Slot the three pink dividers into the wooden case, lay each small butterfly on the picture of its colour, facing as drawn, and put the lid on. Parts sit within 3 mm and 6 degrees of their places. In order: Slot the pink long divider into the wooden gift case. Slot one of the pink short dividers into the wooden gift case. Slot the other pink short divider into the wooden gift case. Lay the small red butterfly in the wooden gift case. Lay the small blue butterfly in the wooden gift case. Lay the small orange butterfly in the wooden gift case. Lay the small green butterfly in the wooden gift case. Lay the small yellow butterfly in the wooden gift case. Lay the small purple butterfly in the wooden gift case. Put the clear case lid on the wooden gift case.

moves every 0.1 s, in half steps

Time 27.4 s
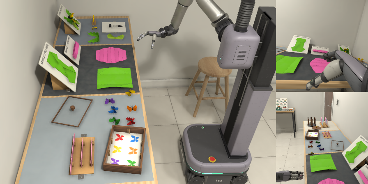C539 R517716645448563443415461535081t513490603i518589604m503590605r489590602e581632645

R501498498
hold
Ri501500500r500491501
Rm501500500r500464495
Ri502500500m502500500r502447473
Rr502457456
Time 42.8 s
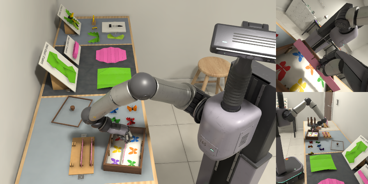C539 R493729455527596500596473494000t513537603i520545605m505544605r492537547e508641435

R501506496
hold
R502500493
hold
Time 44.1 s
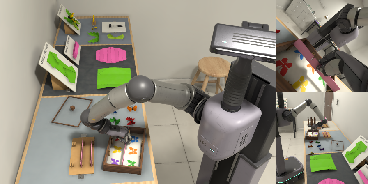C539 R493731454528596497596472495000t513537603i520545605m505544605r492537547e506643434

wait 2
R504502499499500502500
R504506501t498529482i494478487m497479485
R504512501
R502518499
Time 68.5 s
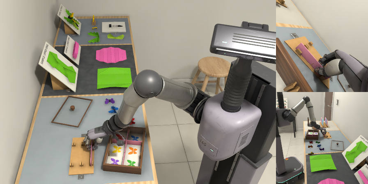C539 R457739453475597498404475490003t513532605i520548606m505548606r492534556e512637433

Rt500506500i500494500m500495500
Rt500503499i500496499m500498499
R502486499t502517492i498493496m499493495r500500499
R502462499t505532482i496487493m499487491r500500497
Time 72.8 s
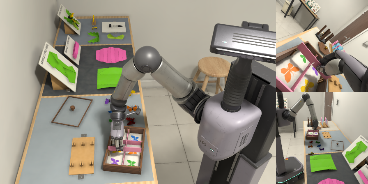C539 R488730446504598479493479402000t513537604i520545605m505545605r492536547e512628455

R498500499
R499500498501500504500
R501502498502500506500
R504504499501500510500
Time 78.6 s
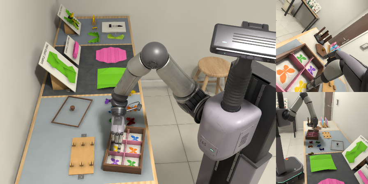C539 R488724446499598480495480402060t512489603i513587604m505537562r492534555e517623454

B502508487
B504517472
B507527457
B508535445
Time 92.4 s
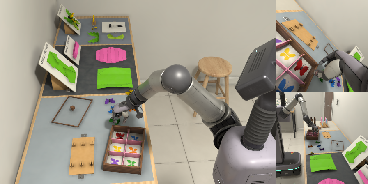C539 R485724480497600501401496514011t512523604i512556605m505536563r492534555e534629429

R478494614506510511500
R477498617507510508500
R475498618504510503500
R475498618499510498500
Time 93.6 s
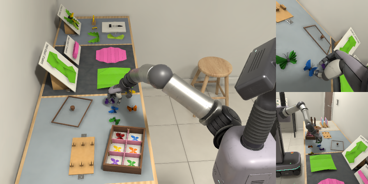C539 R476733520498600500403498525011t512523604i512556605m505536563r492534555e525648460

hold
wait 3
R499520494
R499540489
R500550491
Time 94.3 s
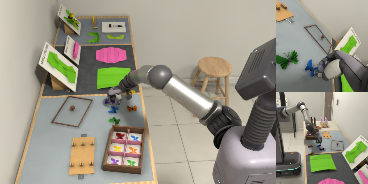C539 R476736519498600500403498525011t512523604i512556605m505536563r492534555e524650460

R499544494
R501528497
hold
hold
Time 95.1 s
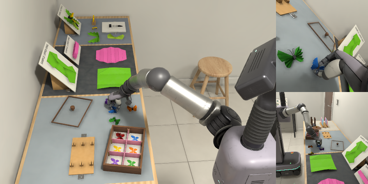C539 R476742519498600500403498525005t512526604i513552606m505536563r492534555e523653462

Rt500504500i501495500
Rt500504500
Rt500501500i500498499
R501494497i500497499m500500499r500500499
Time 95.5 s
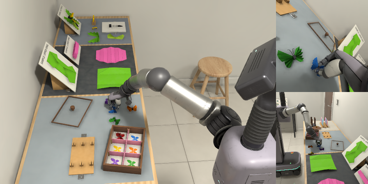C539 R476742519498600500403498525002t512528605i513549605m505536563r492534555e524653462

R501480497t500502499m500500498
R501462497
R502442499r500500499
R502432499m500500499
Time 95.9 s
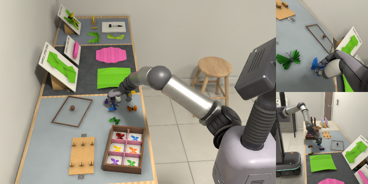C539 R476735519498600500403498525001t512529604i513548605m505536561r492534554e524650460

R502446499
hold
hold
hold
hold
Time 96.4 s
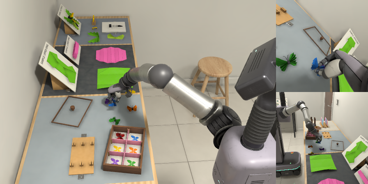C539 R476730519498600500403498525001t512529604i513548605m505537560r492534554e525647458

R510472481503500501500
R523450458504498503500
R540448426507496508500
R557468403508494511500
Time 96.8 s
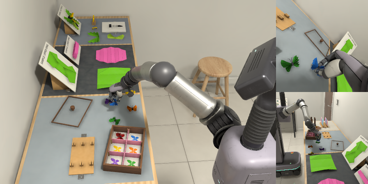C539 R479725513497600502403496524001t512529604i513548605m505537560r492534554e527640452

R567490389507494510500
R570498382506494506500
R568500381502492499500
R568500381496492493500
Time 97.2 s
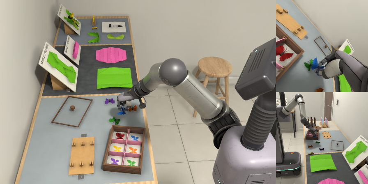C539 R491723492492600506402491520001t512529604i513548605m505537560r492534554e534628436

R566500382492492486500
R563504386489494481500
R555520404492494481500
R541536425492496486500
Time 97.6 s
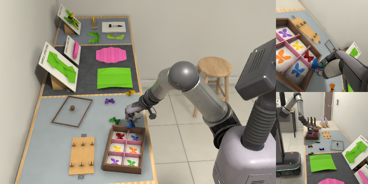C539 R501724475500600501401500517001t512529604i513548605m505537560r492534554e539625427

R524534457
R511520478498498496500
hold
hold
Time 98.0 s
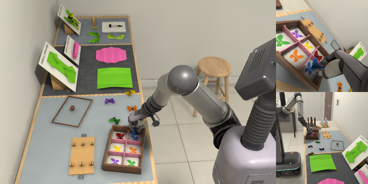C539 R504729470504600500401504515001t512529604i513548605m505537560r492534554e538626425

hold
hold
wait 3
R500520500
R500540500
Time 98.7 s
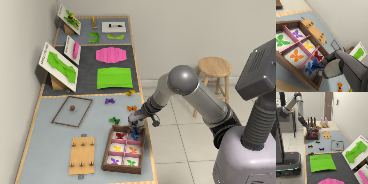C539 R504729470503600500401503515001t512529604i513548605m505537560r492534554e537627425

R500552500
R499548498
R501538497
R503528496
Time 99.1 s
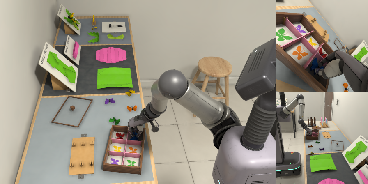C539 R504738470504600500401504515001t512529604i513548605m505536560r492534554e530633427

R502516499500500500500
R502506499
hold
hold
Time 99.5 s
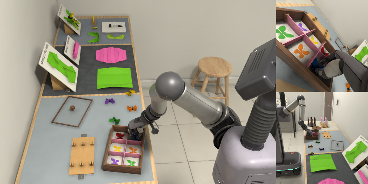C539 R504740470504600500401504515001t512529604i513548605m505536560r492534554e529635428

Rt500501500
Ri500499500
Rt500499500i500501500
Rt500498500i500502500
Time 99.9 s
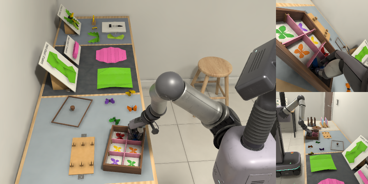C539 R504740470504600500401504515001t512528604i513548605m505536560r492534554e529634428

Rt500497500i500503500
Rt500498500
Rt501500500i499503500m500500501r500500501
hold
R501496497m500500502
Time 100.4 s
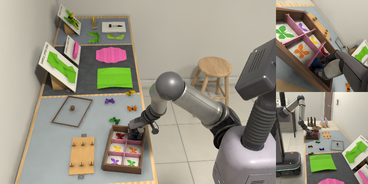C539 R504740470504600500401504515005t513526604i513552605m505537561r492534554e529634428

R501484497t500499500i500501500r500500501e508490493
R501468497t500499500e520478491
R502446499e537462489
R502432499e552450487
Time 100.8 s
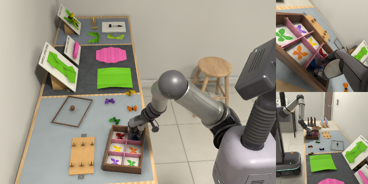C539 R504736470504600500401504515006t513526604i513552605m506537562r492534555e532631426

R502426499e559448486
R500430500e557454487
R500452500
R500474500
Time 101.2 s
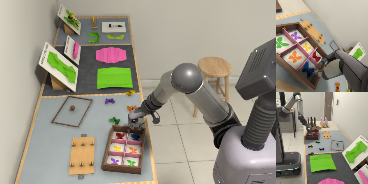C539 R504724470504600500401504515006t513526604i513552605m506537562r492534555e541623424

hold
hold
hold
hold
hold
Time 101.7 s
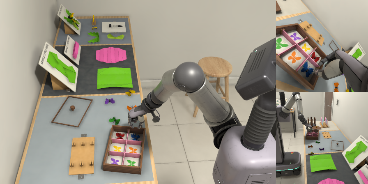C539 R504723470504600500401504515006t513526604i513552605m506537562r492534555e542623424

B496498500
B485493500
B471485501
B459479502
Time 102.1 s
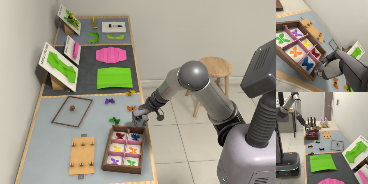C539 R513724476504600500401504515006t513526604i513552605m506537562r492534555e552623430

B453477502
B455478501
B463482501
B477488501
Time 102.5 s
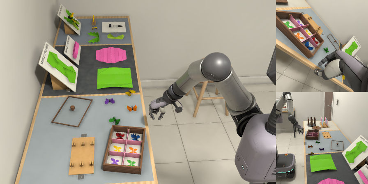C539 R528723485503600499401503515006t513526604i513552605m506537562r492534555e565623438

B491495500
hold
hold
hold
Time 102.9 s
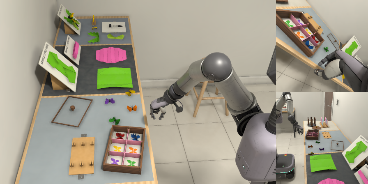C539 R528724485504600500401504515006t513526604i513552605m506537562r492534555e567623439

hold
hold
hold
hold
R491498512502512504500t500497500i500504500
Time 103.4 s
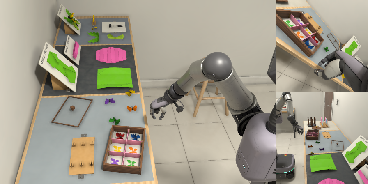C539 R528724485504600500401504515006t513526604i513552605m506537562r492534555e567623440

R481498524501526506500
R473498535504536512500
R470498537507540517500
R469498539509542520500
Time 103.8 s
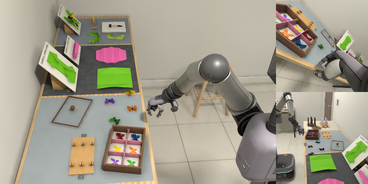C539 R523724492497600502406496534011t513523604i513556605m506537562r492534555e563626438

R469498539507542521500
R467498540506544520500
R466500543503544519500
R465500544501546515500
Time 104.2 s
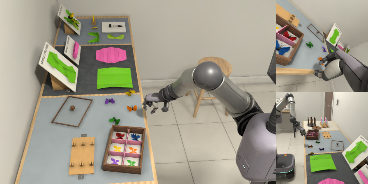C539 R518723498488599506417486554011t513523604i513556605m506537562r492534555e559630436

R465498544498546510500
R463498545497548506500
R463498545495548503500
R463498545493546499500
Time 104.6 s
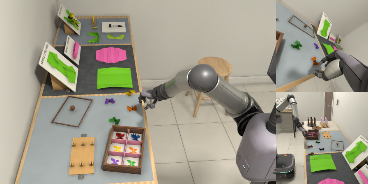C539 R512724506485599508436484575011t513523604i513556605m506537562r492534555e556633438

R463498545490546494500
R463496545490544490500
R463496545489544488500
R465500544490544485500
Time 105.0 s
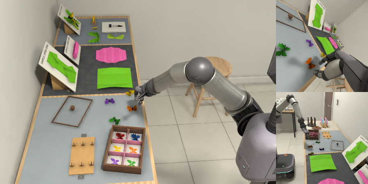C539 R505724514492600505458492590011t513523604i513556605m506537562r492534555e555632448

R465510541491544487500
R471538534494538489500
R478558527497528495500
R488552516499516498500e469548519
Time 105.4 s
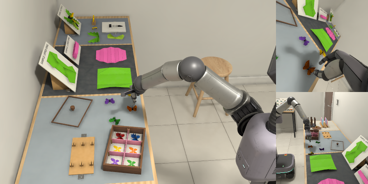C539 R500729521500600502479498598011t513523604i513556605m506537562r492534555e550639457

R495528507e484526513
Re497508506
hold
hold
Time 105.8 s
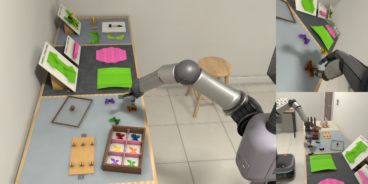C539 R499733522499600502482498598011t513523604i513556605m506537562r492534555e548642458

hold
hold
hold
hold
R501496497
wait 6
R501520502502502499500
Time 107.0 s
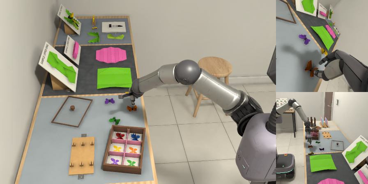C539 R499732522499600502482498598011t513523604i513556605m506537562r492534555e548642458

R501542502
R499552503
R501546502
R502528499
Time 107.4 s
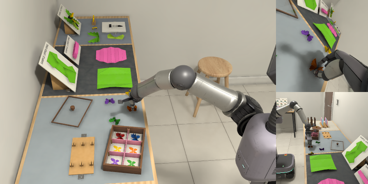C539 R499741522500600502483498599011t513523604i513556605m506537562r492534555e545648458

hold
R501502497
hold
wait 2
Rt500504500i500495500
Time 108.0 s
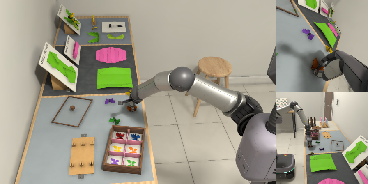C539 R499742522500600502483498598011t513523604i513556605m506537562r492534555e544649458

hold
Rt500504500i500495500
Rt500504500i501495500
hold
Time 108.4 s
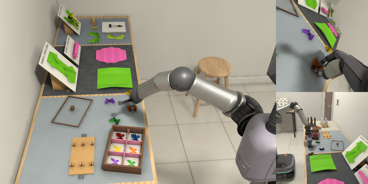C539 R499742522500600502483498598003t513527604i513550606m505537562r492534555e544649458

Rt500503500i500497500
Rt500501500i500498499m500500499
R502498499r500500499
R502488499t500502499i500497499m500500498
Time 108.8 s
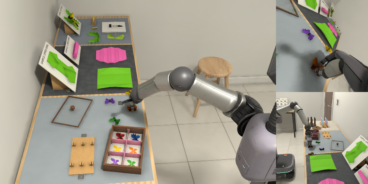C539 R499742522500600502483498598002t513528605i513549605m506537562r492534555e544649458

R502472499
R502452499r500500499
R502434499t500502500
R502438499
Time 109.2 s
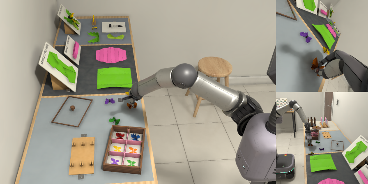C539 R499736522500600502483498598001t513528604i513548605m506537560r492534554e547645458

R502458499
hold
hold
hold
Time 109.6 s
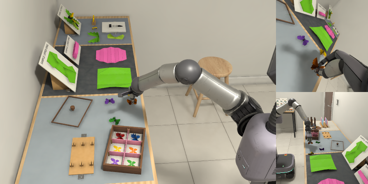C539 R499731522500600502483498598001t513529605i513548605m506537560r492534554e549642458

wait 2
Re492508486
Re489514474
R501498497e486518469
R500494496500500500500e488514470
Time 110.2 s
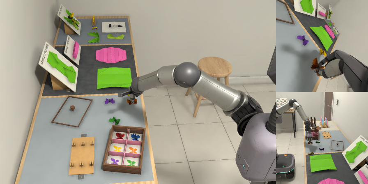C539 R499731522500600502483498599001t513529605i513548605m506537560r492534554e547643455

R502464490500496500500e504490473
R502430478500490500500
R504416457502478504500
R508426434505468509500
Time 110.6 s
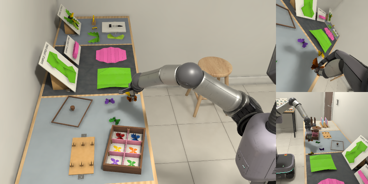C539 R499722519500600502478498597001t513529605i513548605m506537560r492534554e550639450

R508452421507460512500
R507474417509456516500
R506490415509456516500
R508496414510456515500
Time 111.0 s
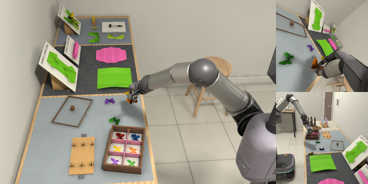C539 R500716506490599506455490589001t513529605i513548605m506537560r492534554e558630441

R507498412509456513500
R506498410506454508500
R505500409506452503500
R505500409504452498500
